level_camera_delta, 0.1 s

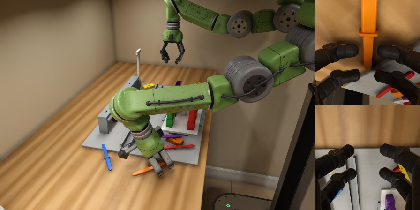R 71 410 1185, 0 100 0, 97 0 -24, 32, tips 18 -24 147, 18 24 146, -18 24 147, -18 -24 147. L 10 541 588, 34 93 16, -42 0 91, 21, tips 18 19 131, 18 -19 131, -18 -18 131, -18 18 131. Base. Camera 549, 0 49 87, 100 0 0

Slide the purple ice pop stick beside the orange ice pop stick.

R500500500500500500501t500500500i500500500m500500500r500500500 L499498501t500500500i500500500m500499500r500500500 B500500500
